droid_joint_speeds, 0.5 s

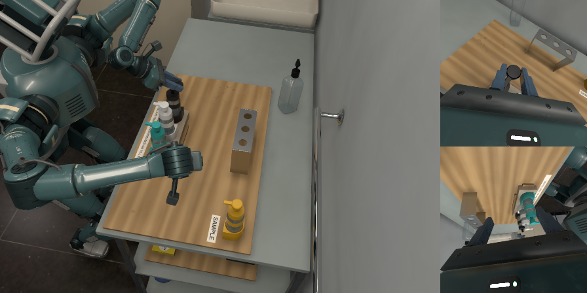R joints 124 44 -119 73 -31 90 96, 495 -219 233, -18 55 -81, -95 -31 0, 90. L joints 128 23 -103 131 -104 101 126, 407 112 213, 72 31 -62, 39 -92 0, 29. Torso joints 262. Base. Camera 681 -761 1004, -9 63 -78, 98 18 3

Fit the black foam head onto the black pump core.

[0.00, 0.00, 0.00, 0.00, 0.00, 0.00, 0.00, 0.18, 0.17, -0.10, -0.07, 0.06, 0.23, -0.01, 0.26, 0.99, 0.000, 0.000, 0.000, 0.000]
